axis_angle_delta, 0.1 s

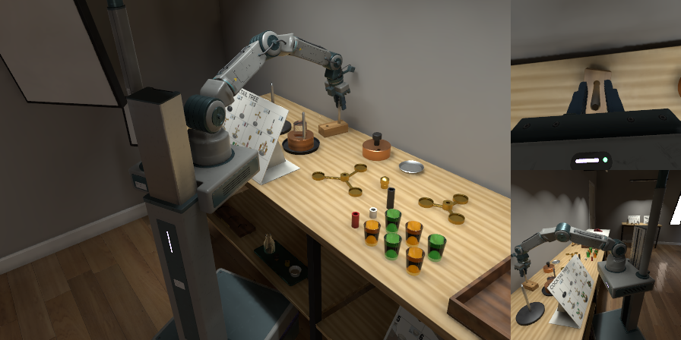R 765 -184 121, 21 -10 -97, -44 -90 0, 26. Base. Camera -998 -923 923, 71 50 -50, 53 -84 -8

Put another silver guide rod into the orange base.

position: 0.0 0.0 0.0; gripper: 0.1
base: 0.0 0.0 0.0
